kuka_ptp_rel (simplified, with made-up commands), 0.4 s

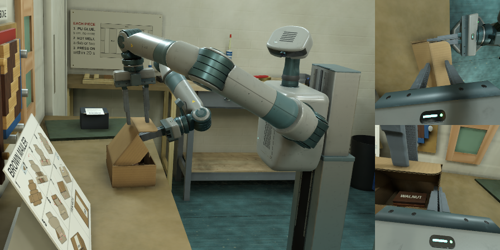R joints 112 5 -116 128 30 -99 129, 626 43 93, 95 7 -30, 7 -100 -3, 2. L joints 120 23 -101 81 122 -98 -27, 611 115 185, -11 -1 -99, -99 -10 11, 49. Torso joints 558. Base. Camera 674 1583 551, -15 -96 -25, -99 14 6

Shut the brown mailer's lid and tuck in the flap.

R: PTP_REL {A1 -0.05, A2 0.04, A3 -0.04, A4 -0.13, A5 -0.04, A6 0.16, A7 -0.06}
R: GRIP(0.0)
L: PTP_REL {A1 0.72, A2 2.15, A3 -1.04, A4 9.09, A5 -9.41, A6 7.20, A7 5.58}
L: GRIP(40.6)
